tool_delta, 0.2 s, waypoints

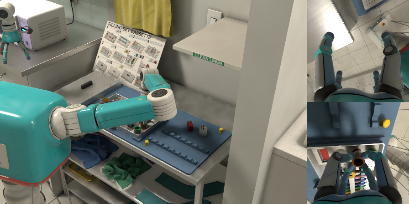R -41 982 1353, -11 99 -13, -99 -13 -9, 23, tips 0 -17 122, 19 0 122, 0 19 122, -18 0 122. L -650 779 1601, 0 100 0, 94 0 -35, 126, tips 0 73 123, 73 0 123, 0 -73 123, -73 0 123. Base. Camera 1789, 0 55 84, 100 0 0

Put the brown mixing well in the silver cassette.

R499498504500501500485t500520488i471500481m500471482r529500481 L500500500 B500500500
